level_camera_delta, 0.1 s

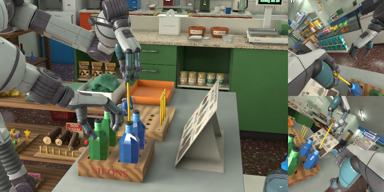R -128 488 1119, 29 95 12, 87 -32 37, 49, tips 22 23 153, 30 93 154, 6 93 154. L -55 356 1295, 1 100 -1, -55 2 84, 10, tips 21 -41 153, 34 -72 155, 9 -72 154. Camera 743, 0 32 95, 100 -1 0

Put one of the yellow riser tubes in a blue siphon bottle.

R500500500500500500501t500500500i500500500m500500500 L500509500500500500490t501496499i499503499m500501499
